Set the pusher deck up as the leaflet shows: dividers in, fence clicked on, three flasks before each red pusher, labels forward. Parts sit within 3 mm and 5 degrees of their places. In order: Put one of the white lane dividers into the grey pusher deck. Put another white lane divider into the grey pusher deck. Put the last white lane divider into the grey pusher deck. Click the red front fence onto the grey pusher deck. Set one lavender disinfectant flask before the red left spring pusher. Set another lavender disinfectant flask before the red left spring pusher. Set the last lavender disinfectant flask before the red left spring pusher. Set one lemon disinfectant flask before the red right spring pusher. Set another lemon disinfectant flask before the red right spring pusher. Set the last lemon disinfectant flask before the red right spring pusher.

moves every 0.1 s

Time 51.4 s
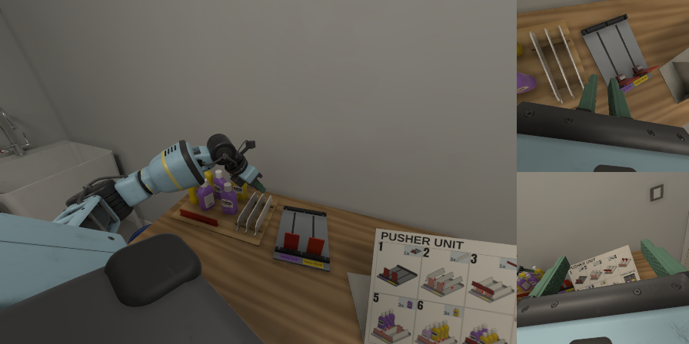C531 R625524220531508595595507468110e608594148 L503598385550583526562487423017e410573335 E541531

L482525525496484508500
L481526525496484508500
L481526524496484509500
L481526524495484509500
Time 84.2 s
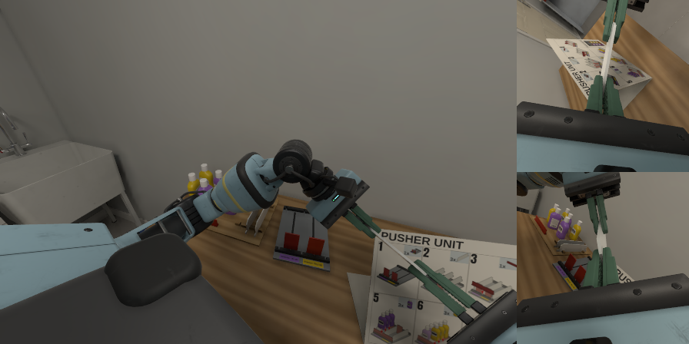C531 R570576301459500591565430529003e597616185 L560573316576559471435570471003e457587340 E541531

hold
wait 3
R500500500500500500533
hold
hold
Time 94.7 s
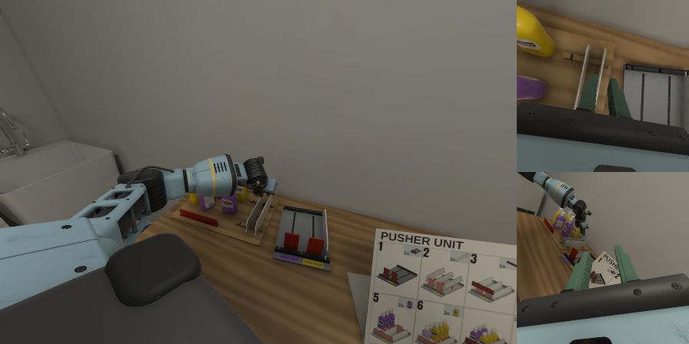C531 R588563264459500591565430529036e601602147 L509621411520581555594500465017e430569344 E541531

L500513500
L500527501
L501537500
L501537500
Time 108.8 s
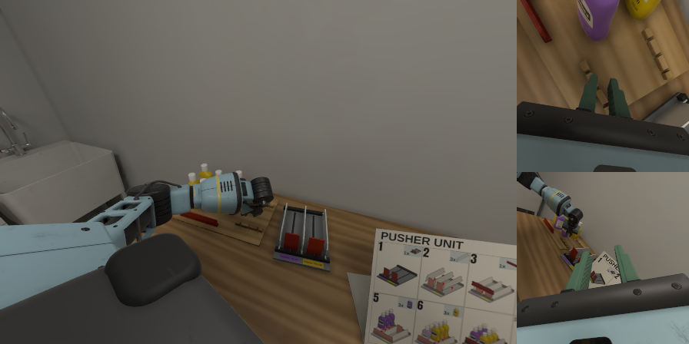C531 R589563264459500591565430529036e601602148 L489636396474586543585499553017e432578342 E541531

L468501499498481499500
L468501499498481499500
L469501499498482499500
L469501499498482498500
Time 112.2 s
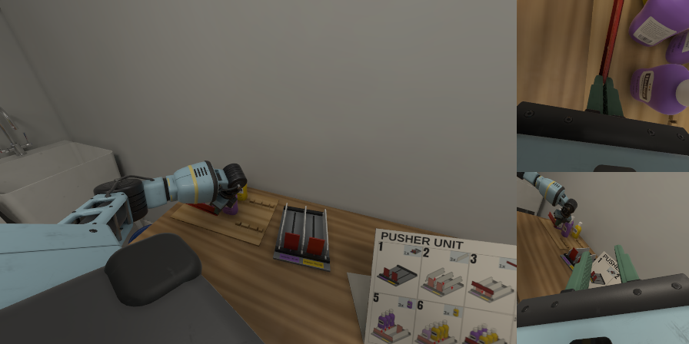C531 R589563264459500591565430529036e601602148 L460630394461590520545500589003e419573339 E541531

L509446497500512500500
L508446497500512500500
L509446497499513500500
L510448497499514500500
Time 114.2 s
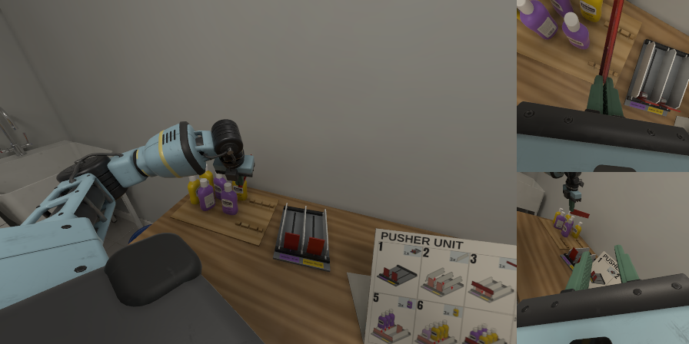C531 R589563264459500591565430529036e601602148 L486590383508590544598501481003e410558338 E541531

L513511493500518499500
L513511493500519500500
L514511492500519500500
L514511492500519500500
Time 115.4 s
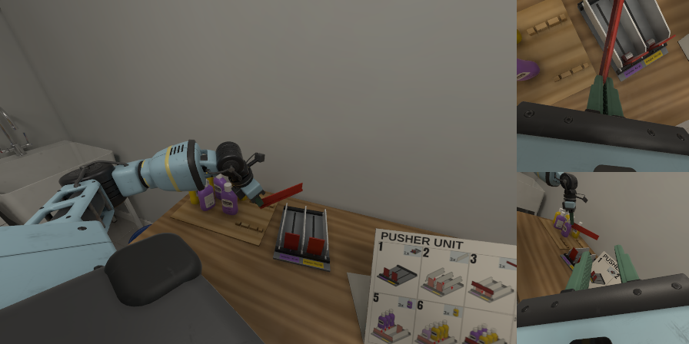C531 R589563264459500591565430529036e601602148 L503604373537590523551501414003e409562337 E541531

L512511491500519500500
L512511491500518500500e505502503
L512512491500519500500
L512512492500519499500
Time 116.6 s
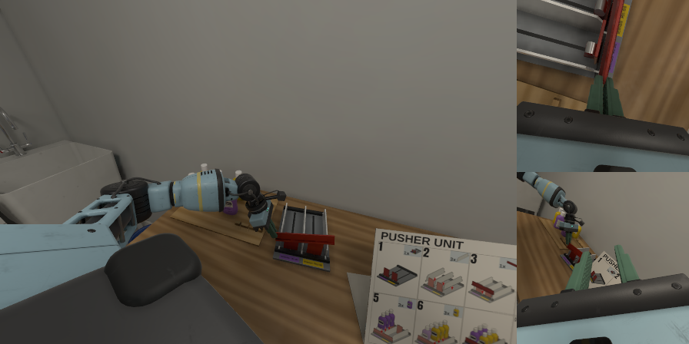C531 R588563264459500591565430529036e601602147 L517632363544590491480500402003e421575340 E541531

L501531498501503501500
L501514499501502500500
L500505499
hold
hold
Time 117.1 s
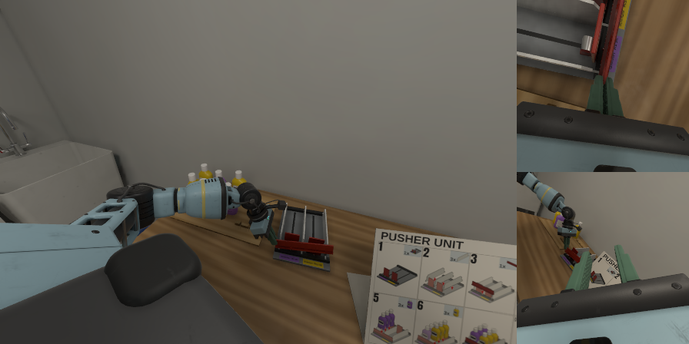C531 R588563263459500591565430529036e601602147 L517640363543590490476501403003e423578339 E541531

L501502502
L501504504499500500500
L501505505
L501505504499500500500
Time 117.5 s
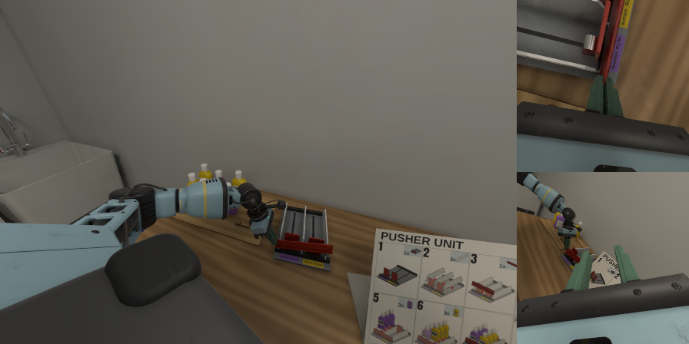C531 R588563263459500591565430529036e601602147 L517641364543590489476500403003e424579339 E541531

L501505502
L500505500
L500505500
L500506500
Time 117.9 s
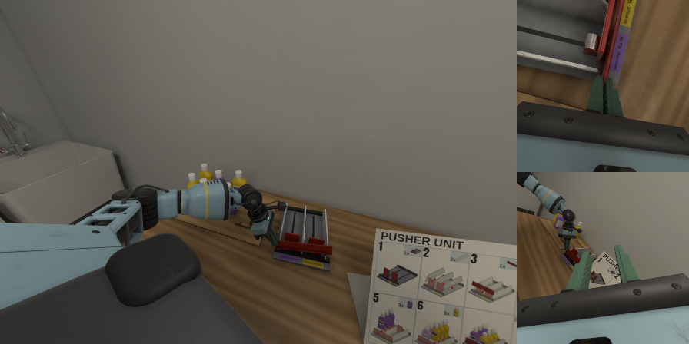C531 R588563263459500591565430529036e601602147 L518644365543590489476499403003e425580339 E541531

hold
hold
L499502500500500500511
hold
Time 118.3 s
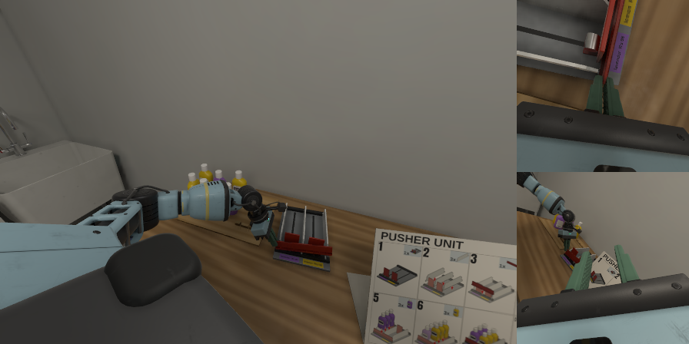C531 R588563264459500591565430529036e601602148 L518645365543590489476500403011e425580339 E541531

L500500500
hold
L500497500
L500489500
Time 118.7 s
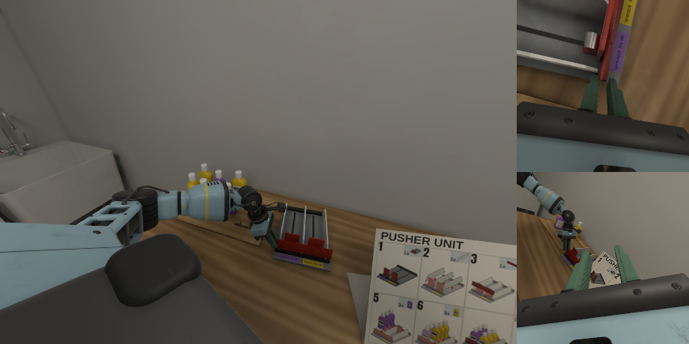C531 R588563263459500591565430529036e601602147 L518644364543590489476500403014e425580339 E541531

L500479500
L501473500
L503474498
L508482493
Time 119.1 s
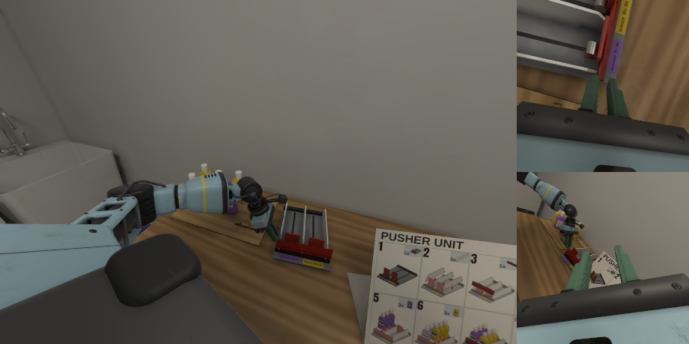C531 R588563264459500591565430529036e601602147 L518634364543590489476500403014e424577340 E541531

L515491488
L528496487
L539497489500500500486e532505507
L543497490
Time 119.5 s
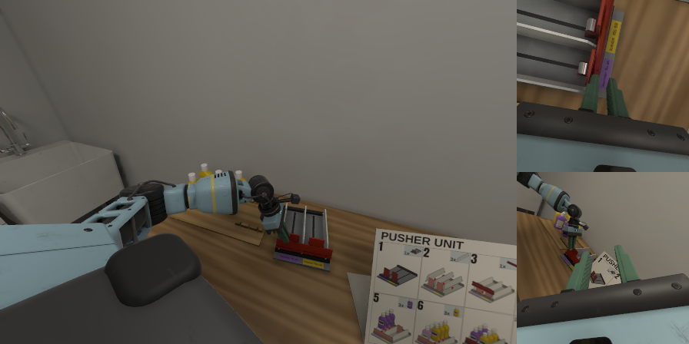C531 R588563264459500591565430529036e601602147 L529632359543590489476500403007e432578342 E541531

L542497491
L531504493
L519509497
L508514500
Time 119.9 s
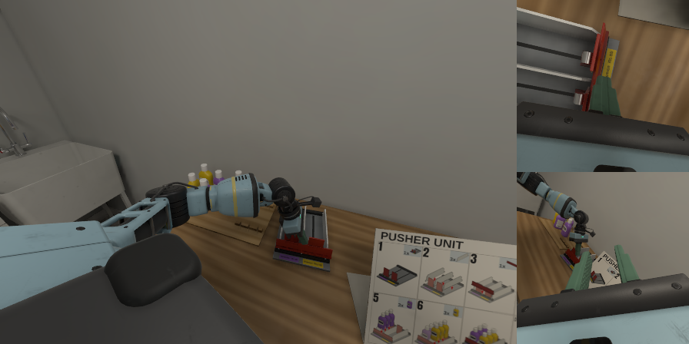C531 R588563264459500591565430529036e601602148 L542633357542590489476499403000e444581343 E541531

L503514501
L500509501
hold
L500500500
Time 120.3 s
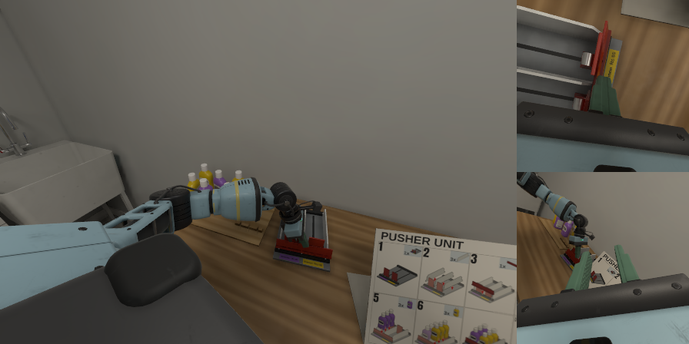C531 R588563264459500591565430529036e601602147 L543637357543590489476500403000e445582342 E541531

hold
L500501500
L499505500
L499509499501501500500
L500511499
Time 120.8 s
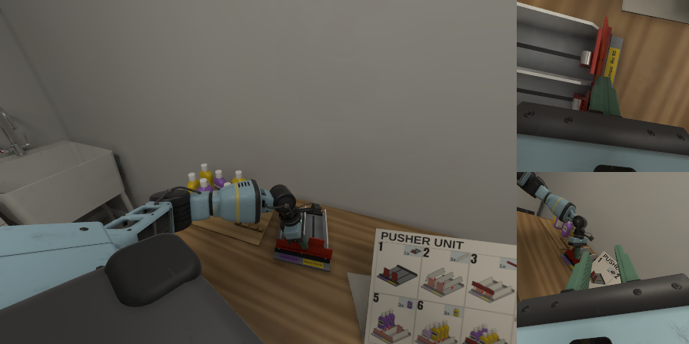C531 R588563264459500591565430529036e601602147 L543639357543590489475500403000e445583342 E541531

L500510500500500500500
L499510500
L500509500
L500507500
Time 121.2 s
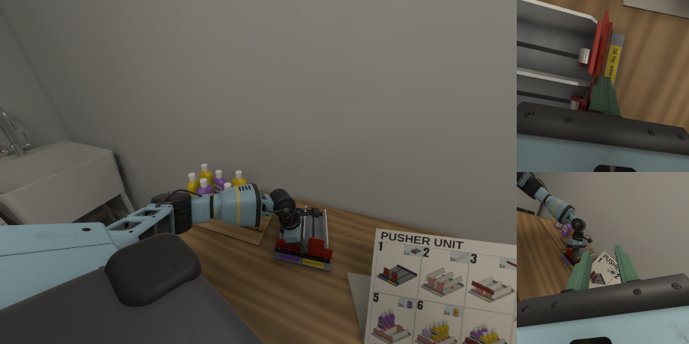C531 R588563264459500591565430529036e601602148 L543643357543590489476500403000e446585341 E541531

L500503501
hold
hold
L500503501
L500505501
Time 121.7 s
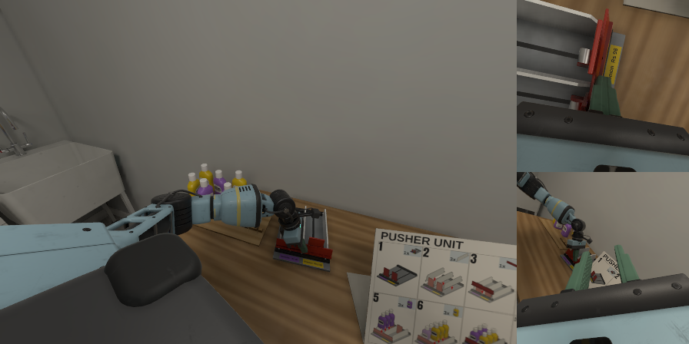C531 R588563264459500591565430529036e601602148 L543643357543590489476500403000e446585341 E541531

hold
hold
hold
hold
L500504502
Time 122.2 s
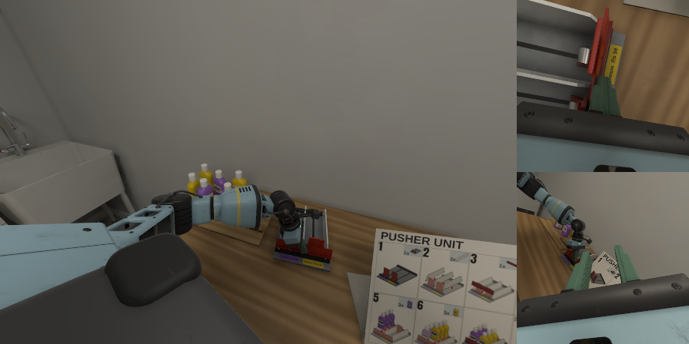C531 R588563264459500591565430529036e601602148 L543644357543590489476500403000e446585341 E541531

L500506502
hold
L499506502
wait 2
L500508502
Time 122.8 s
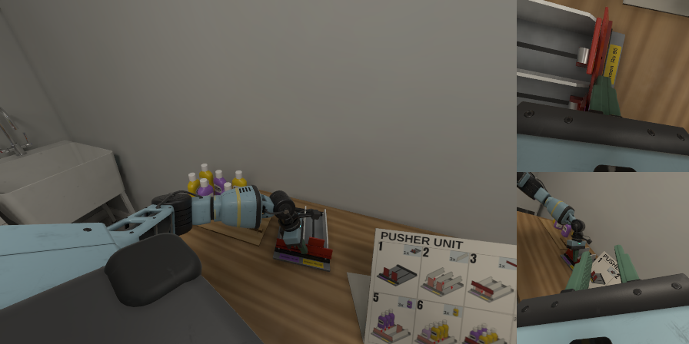C531 R589563264459500591565430529036e601602148 L543644357543590489475500403000e446585341 E541531

L500510502
hold
hold
hold
L499512502
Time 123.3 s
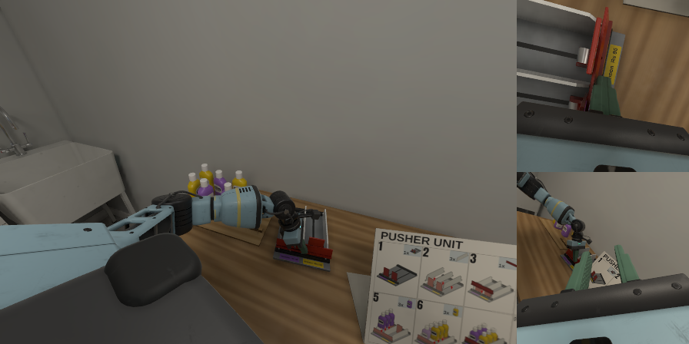C531 R589563264459500591565430529036e601602148 L543644357543590489475500403000e446586341 E541531

L499514502
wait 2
L499515502
hold
L499512502
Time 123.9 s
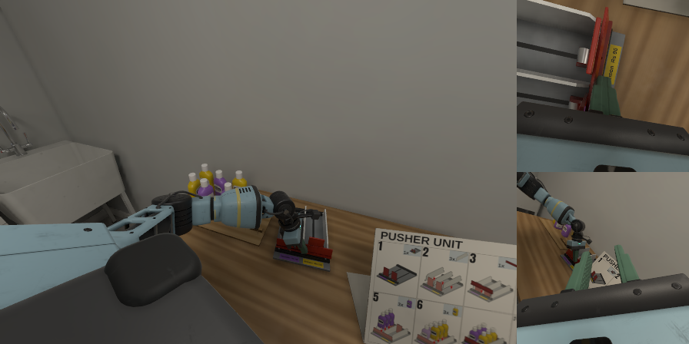C531 R589563264459500591565430529036e601602148 L543644357543589490475501403000e446586342 E541531

L499502501
L498489499
L494475499
L488465499
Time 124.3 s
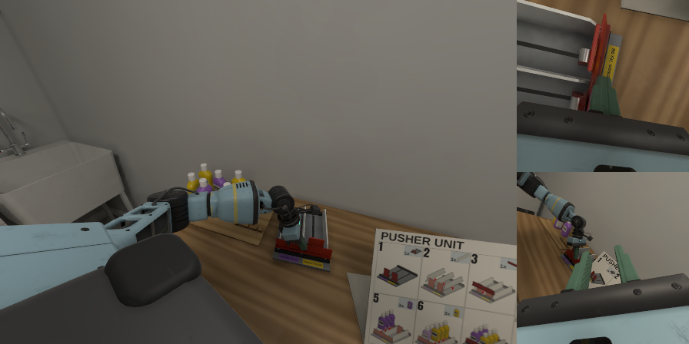C531 R588562263459500591565430529036e601602147 L541637356543590490476500403000e444583341 E541531

L475470503500500502500
L466478508501500505500
L460487514502500511500
L458496517503500515500
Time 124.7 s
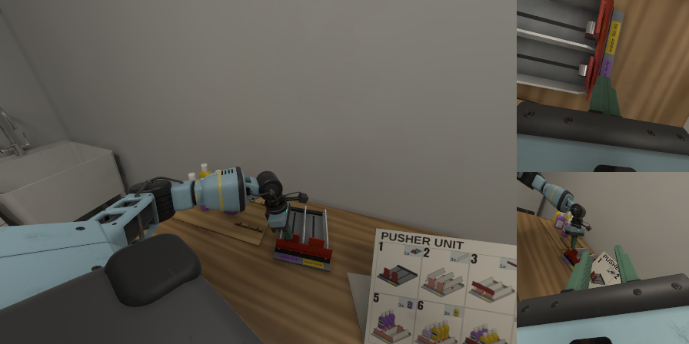C531 R588563263459500591565430529036e601602147 L529629359536593492476500403000e435576343 E541531

L465505515503500514500
L475510512503500510530
L486515507501500506500
L495517503
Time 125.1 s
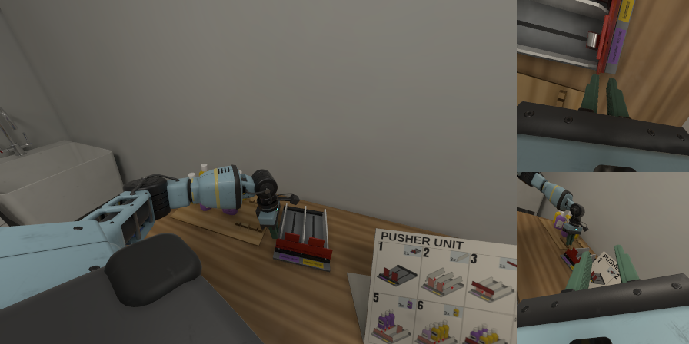C531 R588563263459500591565430529036e601602147 L517633364521598495476500403020e432574343 E541531

L500513501
hold
hold
hold
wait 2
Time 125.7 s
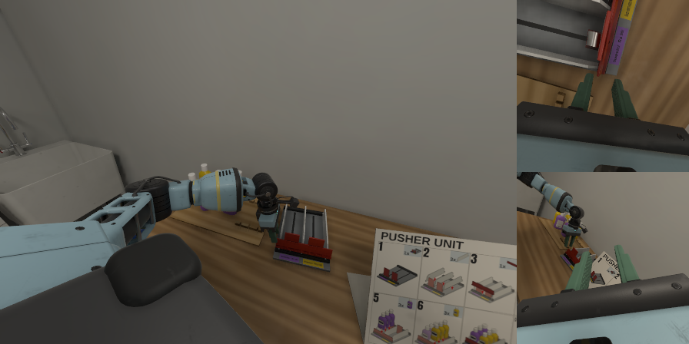C531 R588563263459500591565430529036e601602147 L517635365521598495476500403030e433576343 E541531

L500508500
L500514500500501501500
L500516500
L501513500
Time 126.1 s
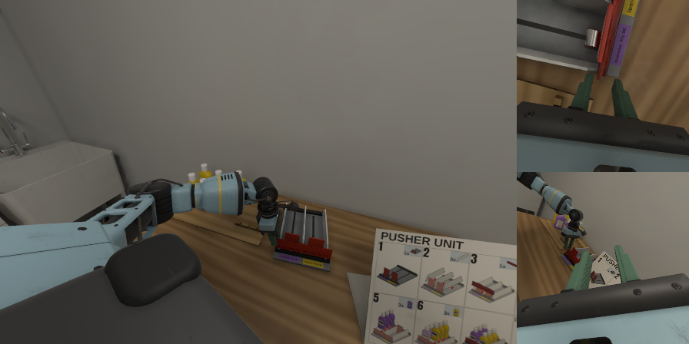C531 R588563263459500591565430529036e601602147 L517640365520598494475499403030e434577342 E541531

L500511500
L500508500
L499505500
hold
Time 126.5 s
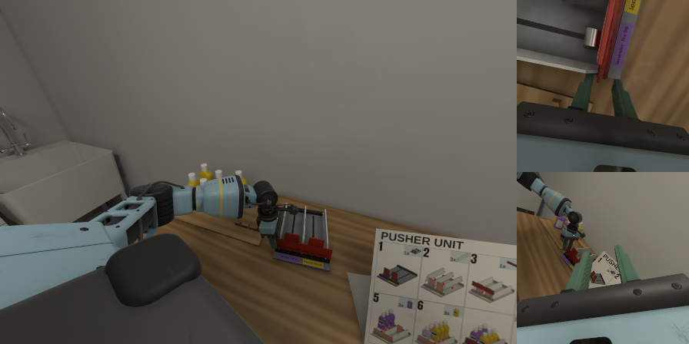C531 R588563263459500591565430529036e601602147 L517643365520598494475500403030e434579342 E541531

hold
L500500500500500500470
hold
hold
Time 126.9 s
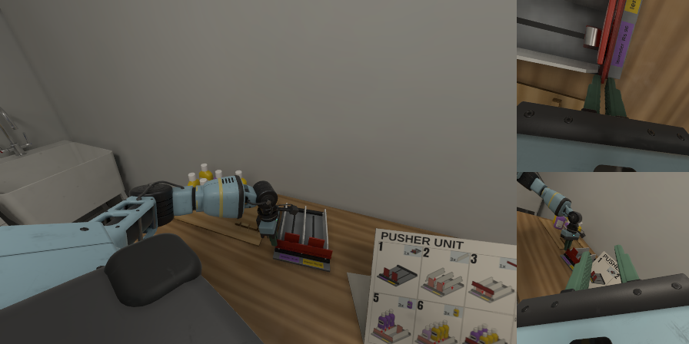C531 R588563264459500591565430529036e601602147 L517643365520598495475500403003e434579342 E541531

hold
hold
hold
L500499500
L500497500
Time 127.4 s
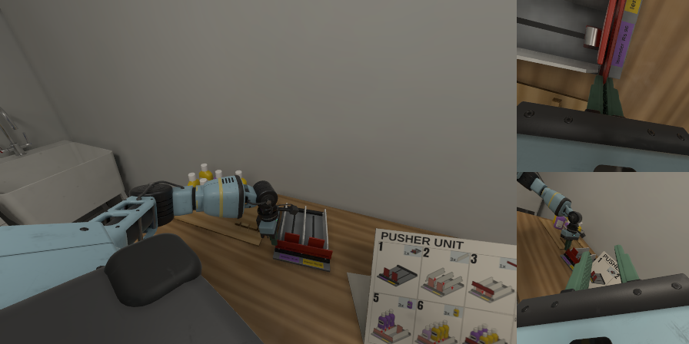C531 R588563263459500591565430529036e601602147 L517643365520598495475500403003e434579342 E541531

L499497500
L498499500501500500500
hold
hold
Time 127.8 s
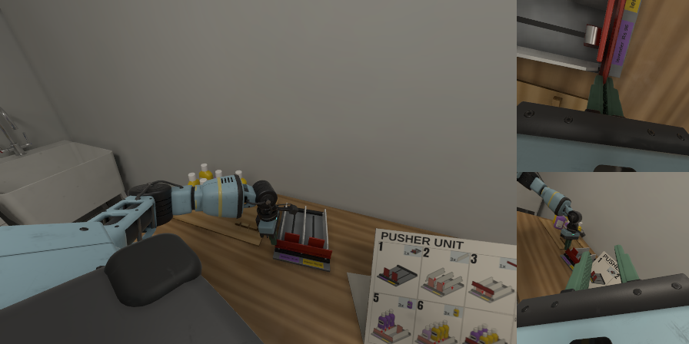C531 R588563263459500591565430529036e601602147 L517643365519598495475500403003e434578342 E541531

hold
L500501500
L500502500500501500500
hold
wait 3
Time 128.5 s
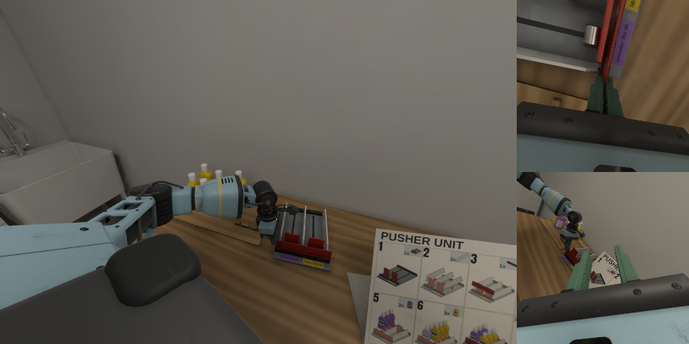C531 R588563264459500591565430529036e601602147 L517643365519598495474500403003e434578342 E541531

L499502500
L499503500
L500503500
L500503500
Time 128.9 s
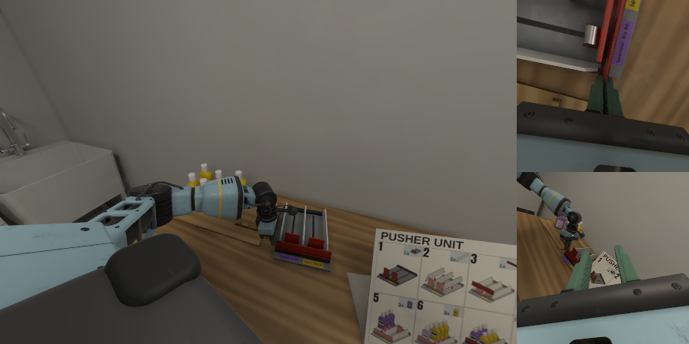C531 R588563264459500591565430529036e601602147 L517644365520598495474500403003e434579342 E541531

L500504500
hold
hold
L499501500500500500511
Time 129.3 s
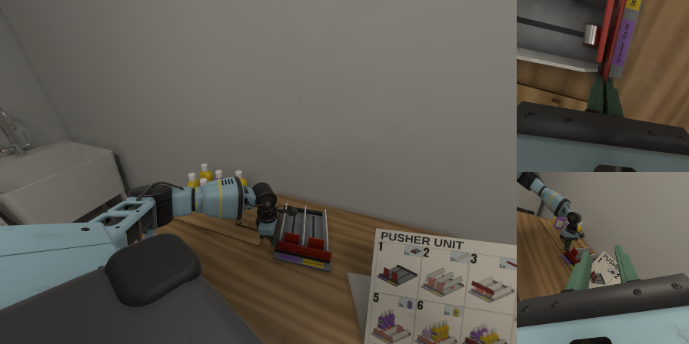C531 R588563264459500591565430529036e601602148 L517645365520598495474500403005e434579342 E541531

hold
L500500500
hold
L501498500
L500489500
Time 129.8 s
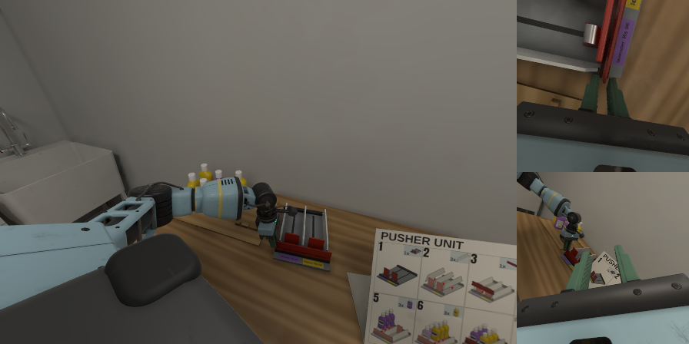C531 R588563263459500591565430529036e601602147 L517644365520598495474500403014e434579342 E541531

L500478500
L501473499
L502475497
L507482494
